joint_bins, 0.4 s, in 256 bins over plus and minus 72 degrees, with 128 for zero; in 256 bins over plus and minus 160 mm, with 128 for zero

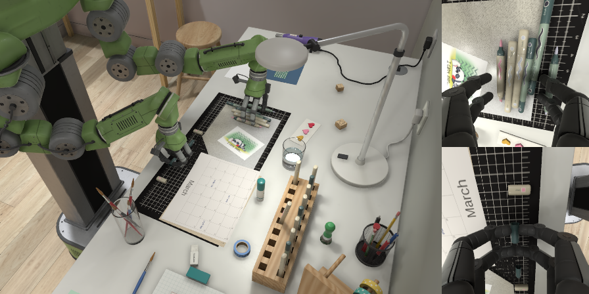R joints -32 -36 96 54 63 -151 -81, 386 -6 28, 0 0 -100, -100 7 0, 7, tips 18 -11 130, 18 11 130, -18 6 129, -18 -6 129. L joints 18 4 81 20 63 -139 -55, 544 305 28, 0 -18 -98, 4 98 -18, 78, tips 18 47 146, 18 -47 146, -18 -47 147, -18 47 147. Torso joints 530. Base. Camera 887 -674 973, -30 61 -73, 91 41 -4

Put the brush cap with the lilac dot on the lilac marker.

128 128 128 128 128 128 128 0 128 128 128 128 128 128 128 128 128 128 128 128 130 130 126 128 128 128 126 157 128 128 128 128 128 128 128 128 128 128 128 128 128 128 128 128
